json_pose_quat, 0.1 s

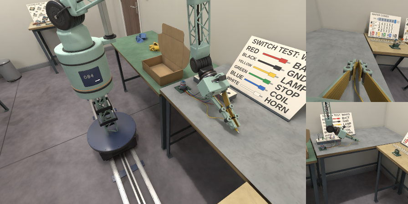R 838 497 52, 87 -8 -49, -9 -100 1, 8. Base. Camera 1082 -14 613, -68 31 -67, 47 88 -6
{"arm": {"position": [0.838, 0.497, 0.052], "rotation": [0.026, 0.863, -0.038, 0.503], "gripper": 0.008}, "base": [0.000, 0.000, 0.000]}

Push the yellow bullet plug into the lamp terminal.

{"arm": {"position": [0.821, 0.513, 0.075], "rotation": [0.022, 0.904, -0.035, 0.426], "gripper": 0.000}}
